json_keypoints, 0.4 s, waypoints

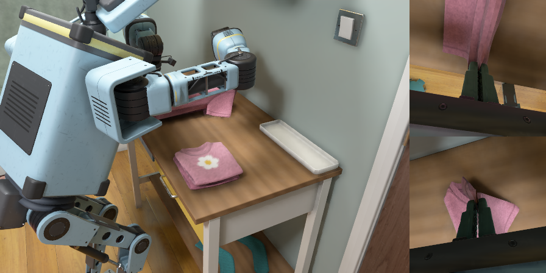R 636 -120 103, 25 -6 -97, -36 -93 -3, 5. L 331 1 101, 2 4 -100, -38 -92 -4, 3. Base. Camera -391 -940 659, 62 58 -52, 69 -73 1
{"right": {"points": [606.3, -112.5, 219.1, 640.7, -108.5, 103.5, 631.7, -131.5, 102.7]}, "left": {"points": [328.3, -3.5, 220.9, 326.8, -9.7, 100.5, 335.7, 11.8, 101.5]}, "base": [0.0, 0.0, 0.000]}

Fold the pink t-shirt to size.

{"right": {"points": [611.5, -83.5, 248.6, 647.8, -75.5, 134.0, 640.6, -94.1, 132.2]}, "left": {"points": [333.5, 24.8, 250.3, 335.5, 27.0, 129.9, 343.1, 45.4, 132.1]}, "base": [0.0, 0.2, 0.000]}
